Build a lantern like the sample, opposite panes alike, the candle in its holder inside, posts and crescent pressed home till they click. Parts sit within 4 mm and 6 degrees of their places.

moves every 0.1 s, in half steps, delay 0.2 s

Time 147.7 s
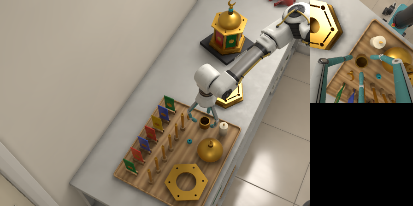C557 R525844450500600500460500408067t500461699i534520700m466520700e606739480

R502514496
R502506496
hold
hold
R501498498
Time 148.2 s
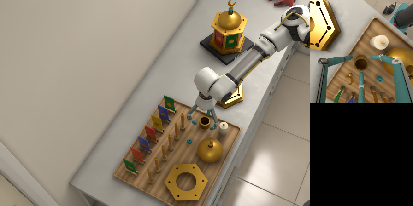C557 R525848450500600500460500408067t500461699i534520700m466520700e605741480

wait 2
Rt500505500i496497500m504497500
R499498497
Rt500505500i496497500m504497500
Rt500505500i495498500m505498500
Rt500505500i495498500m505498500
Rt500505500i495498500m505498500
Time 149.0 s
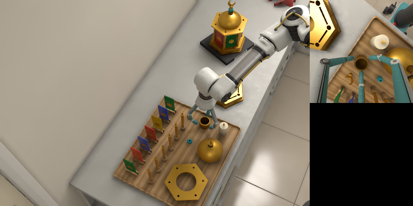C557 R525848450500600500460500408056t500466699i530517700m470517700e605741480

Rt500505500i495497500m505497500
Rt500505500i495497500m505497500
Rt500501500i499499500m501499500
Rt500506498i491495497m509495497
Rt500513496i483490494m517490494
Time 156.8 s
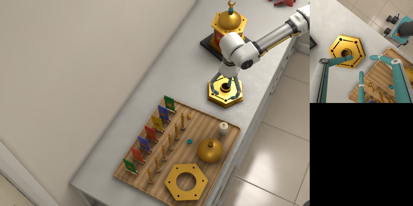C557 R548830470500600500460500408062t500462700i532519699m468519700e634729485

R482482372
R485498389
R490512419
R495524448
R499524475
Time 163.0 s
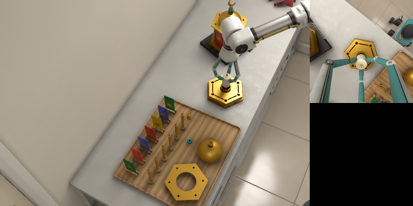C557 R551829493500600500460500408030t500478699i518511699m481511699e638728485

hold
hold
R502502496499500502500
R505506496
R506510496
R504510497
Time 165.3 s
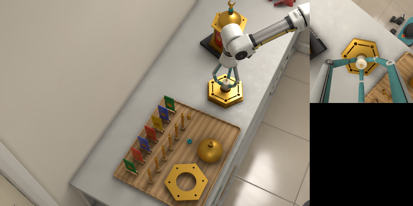C557 R551839493500600499460499408030t500478699i518511699m482511699e636730485

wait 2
Rt500511497i485491495m516491495
Rt500504499i495497498m505497498
Rt500499500i501500500m499500500
Rt500499500i501500500m499501500
Rt500498500i501501500m499501500
Rt500498500i502501500m498501500
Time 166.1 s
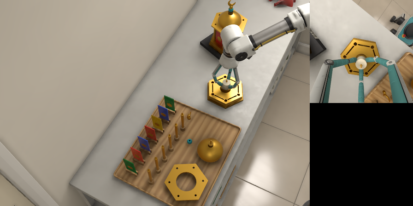C557 R552840493500600499460499408034t500476699i519511699m480511699e636730485

Rt500495500i506503500m495503500
Rt500494500i506503500m494503500
Ri505503500m496503500
hold
hold
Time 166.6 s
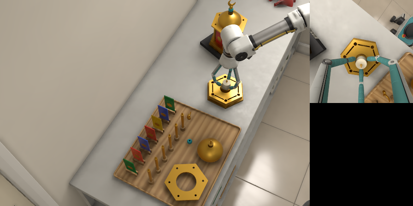C557 R552840493500600499460499408047t500470699i526515699m474515699e636730485

R502492496t500500501
R502486496
R499476497
R499468497
R501454498
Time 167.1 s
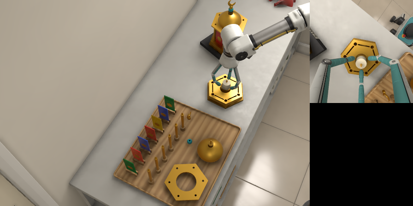C557 R552839493500600499460499408050t500469700i527516699m473516699e637730485

R502446496
R502454496
hold
hold
hold
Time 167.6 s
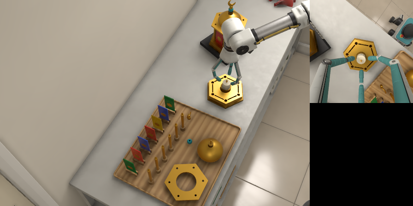C557 R552831493499600500460499408050t500469700i527516699m473516699e639728485

hold
R497486492t500507500i495497500m505497500
R489476486t500512500i491494500m510494500
R474466471t500513500i490494500m510494500
R459464457t500506500i496498500m504497500
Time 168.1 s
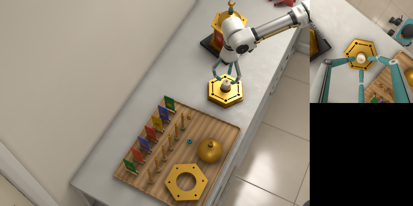C557 R551829493500600500460499408042t500474700i524514699m476514699e639728485

R442464441t500503500i496498500m504498500
R427464431t500504499i496498499m504498499
R416466419t500509497i489494497m511494497e420498499
R407466410t500501500i499500500m501499500e408498496
R402470405t500496501i502501501m497501501e399498491
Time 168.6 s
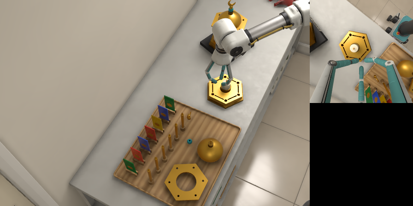C557 R539822481500600500460499408014t500488698i512507698m488507698e628727485

R400472402i504502502m495503502e393496486
R400474402
R400478402
R400484402
R402492405
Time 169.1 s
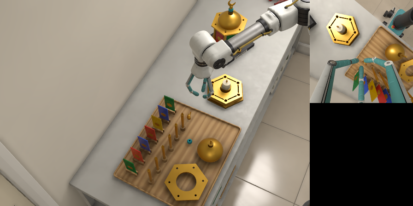C557 R520817463500600500460500408020t500484699i514508700m486508700e610727483

R419512421500500500500
R441530441
R468538466
R488536483
R498524495
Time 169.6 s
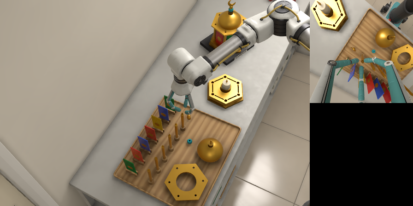C557 R501820446501600499460500408020t500484699i514508700m486508700e587730475

R502516496
hold
hold
hold
hold
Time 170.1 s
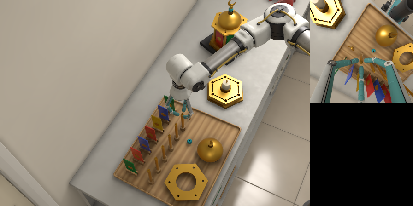C557 R501824445500600499460499408020t500484699i514508700m486508700e587732474

Rt500505500i495497500m505497500
R503498499
Rt500505500i495497500m505497500e504496502
Rt500505500i495497500m505497500
Rt500505500i495497500m505497500
Rt500505500i495497500m505497500
Rt500502499i496498498m504498498
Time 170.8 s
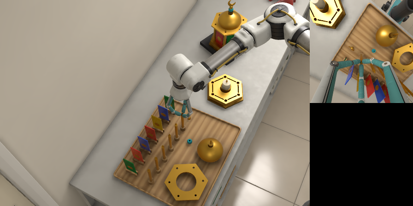C557 R501824446500600499460499408005t500491700i507504700m492504700e587732474

R502498496t500506497i491495496m509495496
Rt500510495i486492493m514492493
Rt500511495i486492493m514492493
R502496496t500511496
R502494496
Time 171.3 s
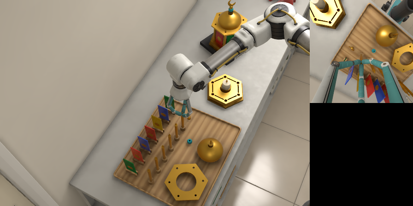C557 R501824446500600499460499408001t500493699i506504699m494503699e587732474

R501486498
R501478498
R501464498
R502448496
R517438502
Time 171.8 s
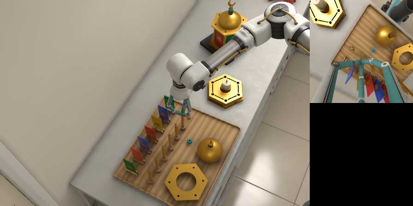C557 R501822446500600499460499408001t500493699i506503699m494503699e587730475

R542434510
R571442523e573472533
R595452535e595474537
R606460547e609476537
R611470554
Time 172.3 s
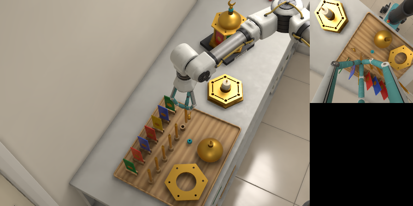C557 R507811447500600500460499408001t500493699i506503699m494503699e593726478

R610474561
R606476565
R603478571501500498500
R601480574
R597482579
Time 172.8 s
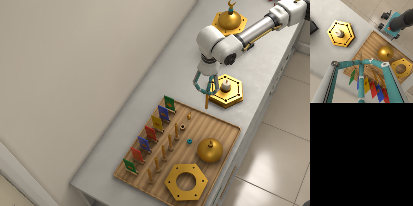C557 R529805460499600499460499408001t500493699i506503699m494503699e618723485

R595484582
R591488587
R589494590i487491494m513492494
R582502594
R576512597
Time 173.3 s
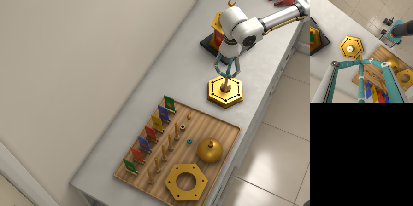C557 R551802479500600500460500408001t500493699i506503699m494503699e645722484

R563526588
R547540571503500499500
R528544546
R514542521
R506530505
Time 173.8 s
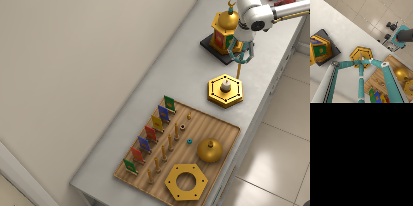C557 R565807498500600500460500408001t500493699i506503699m494503699e655723482

R503518499
R502508496
hold
hold
hold
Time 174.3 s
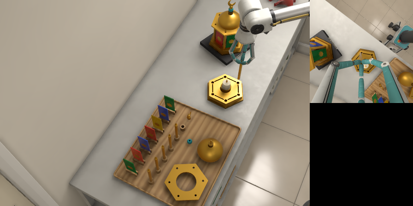C557 R566812500500600500460501408001t500493699i506503699m494503699e655724482

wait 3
R499506493
R499514488
R499520488
R500518491
R500514496
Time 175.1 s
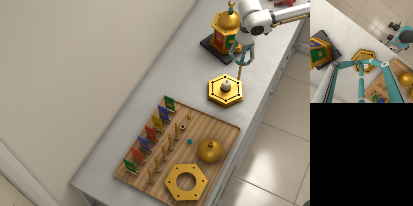C557 R566814499500600500460501408001t500493699i506503699m494503699e655724482

R502510496
R502508496
R502506496
R502508496
R500508496
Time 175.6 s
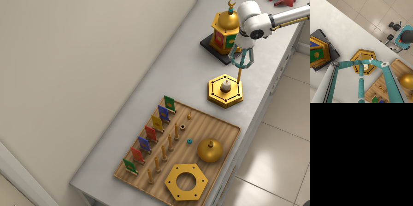C557 R566818499500600501460501408001t500493699i506503699m494503699e654725483

Ri487491494m512491495
hold
R501498498
hold
hold
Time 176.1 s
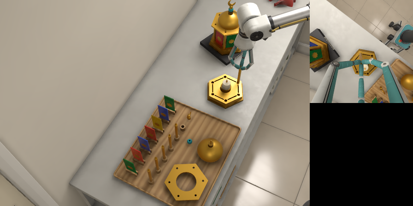C557 R566819499500600500460501408001t500493699i506503699m494503699e654725483

R503504499
R502510501497500501500
R503516504
R503518504
R502520501e494498504
R503520499
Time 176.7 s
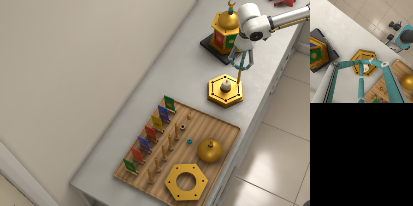C557 R566821499500600499460500408001t500493699i506503699m494503699e654725483

R504524497
R504530497
R505532498i486493494m514493494
R507534499
hold
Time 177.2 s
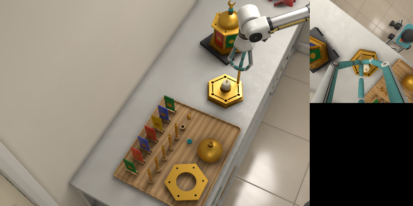C557 R565823500499600500460499408001t500492699i506503698m494503699e653725483

R505530498499500497500
R505520498
R505510498
R505502498
R504496497
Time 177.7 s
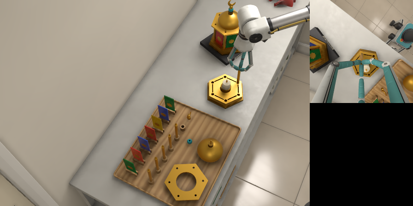C557 R565823500499600500460500408001t500493698i506504698m494504698e653725483

R502494496
R502492496
hold
hold
Rt500507498i489493496m510493496
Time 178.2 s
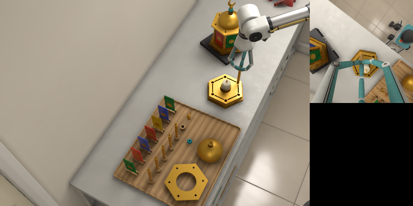C557 R566823500500600499460499408001t500494698i506504699m494504699e653725483

Rt500502499i496498499m504498499
Rt500499500i501500500m500501500
Ri501501500m499501500
Rt500499499i502501499m499501499
Rt500498499i502501499m498501499
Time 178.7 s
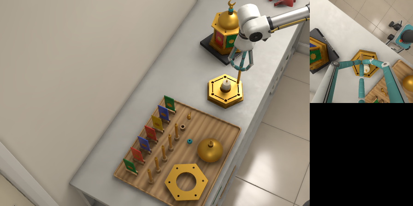C557 R566823500500600500460500408004t500492699i507505700m493505700e653725483

Rt500494500i505502500m495502500
Rt500494501m494502501
Rt500495501i504502501
hold
R500496496
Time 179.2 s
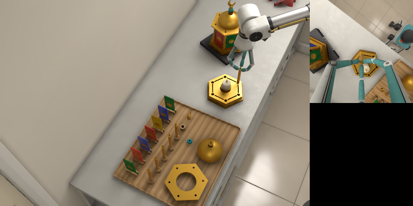C557 R566822500500600500460500408015t500486699i512507699m488507699e653725483

R500484496
R498470495
R490456488
R479450476
R457454456
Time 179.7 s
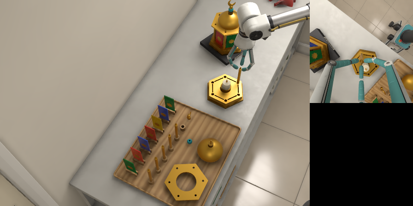C557 R566819500500600500460500408019t500484699i514508700m487508700e654724483

R435464438
R418476422
R408484413e417496514
R404490406
R402492405
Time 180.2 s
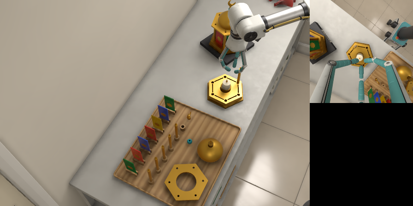C557 R552812487500600500460500408019t500484699i514508700m487508700e643724485

R402494405
R401496404
R402498405
R402500405e388502486
R402502405
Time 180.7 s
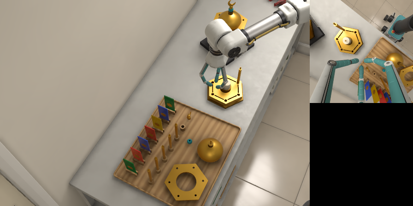C557 R533811470500600500460500408019t500484699i514508700m487508700e625724485

R402502405
R402504405
R402506405
R402512405
R407520410e398514450
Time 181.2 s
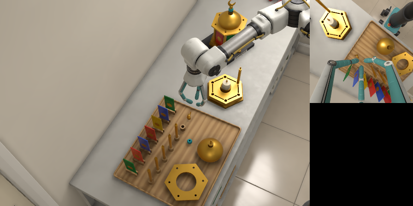C557 R510813449500600500460500408019t500484699i514508700m487508700e596726479

R424532425
R445542445
R472544468
R490536484
R498526495
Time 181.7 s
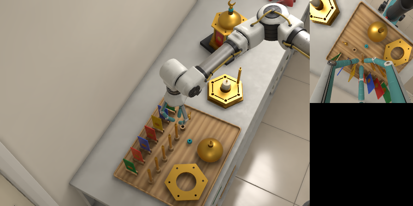C557 R495819435501600500460500408019t500484699i514508700m487508700e580729470

R502514496
hold
R502500496
hold
hold
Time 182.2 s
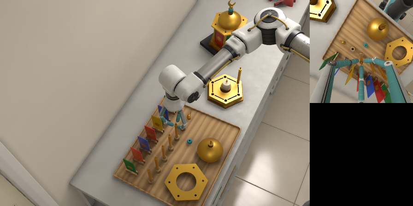C557 R495824434500600499460499408019t500484699i514508700m487508700e578732469

Rt500504500i495497500m504497500
R500498496
Rt500504500i495497500m505497500
Rt500504500i495497500m505498500
Rt500504500i495497500m505498500
Rt500504501i495497500m505498500
Rt500501499i497498498m503498498
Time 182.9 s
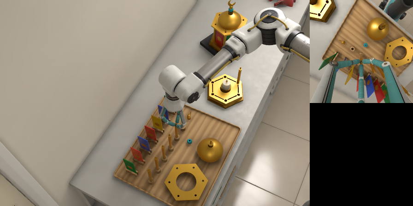C557 R495824434500600499460499408006t500489699i507505700m492504700e578732469

Rt500505498i492495496m508495496
Rt500510495i487492493m513493493
Rt500511496i486492494m514493494
hold
R502494496
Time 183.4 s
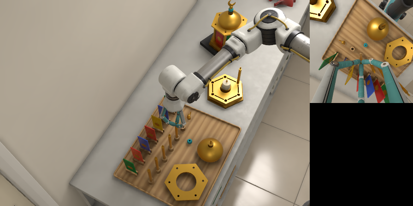C557 R495824434500600499460499408001t500491699i505503699m495503699e578732469

R502486496i487491494
R501476498
R501460498
R503444499
R513436514
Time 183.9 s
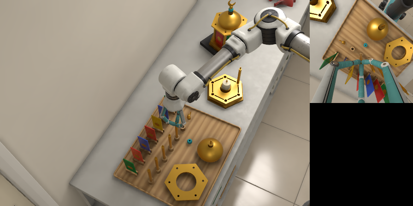C557 R495822434500600499460499408001t500492699i505504699m495503699e578731469

R532436539e540464527
R554444566m512492494
R570452587
R581462597
R584470603
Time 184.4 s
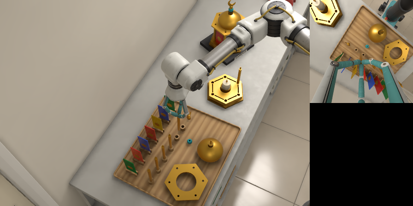C557 R500810441500600500460500408001t500492699i505504699m495503699e588724475

R583474605
R585478606
R586480604e597488525
R586482604e596488519
R586482604e596490515
